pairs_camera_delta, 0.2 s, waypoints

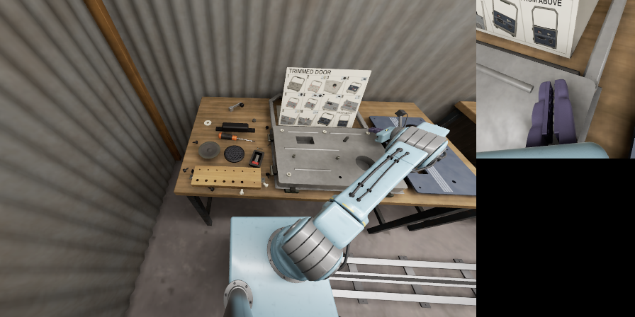R 681 -146 803, -41 -35 84, 88 -38 27, 3. Base. Head 0 55. Camera 665, 0 -57 -82

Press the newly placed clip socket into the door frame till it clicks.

position x=+0 y=+3 z=+4 rotation rx=+0.1 ry=+0.0 rz=+0.0 grip=+3 | base forward=+0 left=+0 turn_left=+0.0
